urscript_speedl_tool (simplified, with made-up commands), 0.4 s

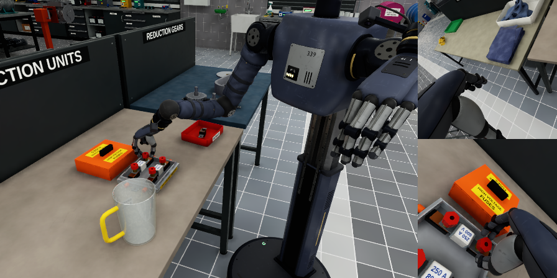R -237 596 962, 1 100 1, -97 0 24, 33, tips 15 23 125, 24 70 126, 6 71 126, -10 40 65, -21 39 59. L 245 212 392, 0 100 0, 82 0 58, 96, tips 15 12 123, 21 -106 124, 4 -106 125, -13 -107 122, -28 -104 102. Base. Camera 659, 1 48 88, 100 -2 0

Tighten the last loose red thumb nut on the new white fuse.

right: speedl(in_tool([0.000, -0.003, 0.001, 0.00, 0.01, -2.06]), a=5)
right: rq_move(169)
right: set_thumb([0.000, 0.000, 0.000])
right: set_index([0.000, 0.000, 0.000])
right: set_middle([0.000, 0.000, 0.000])
right: set_ring([0.000, 0.000, 0.000])
right: set_little([0.000, 0.000, 0.003])
left: speedl(in_tool([0.000, 0.000, 0.000, 0.00, 0.00, 0.00]), a=5)
left: rq_move(0)
left: set_thumb([0.000, 0.000, 0.000])
left: set_index([0.000, 0.000, 0.000])
left: set_middle([0.000, 0.000, 0.000])
left: set_ring([0.000, 0.000, 0.000])
left: set_little([0.000, 0.000, 0.000])
set_base([0.000, 0.000, 0.000])
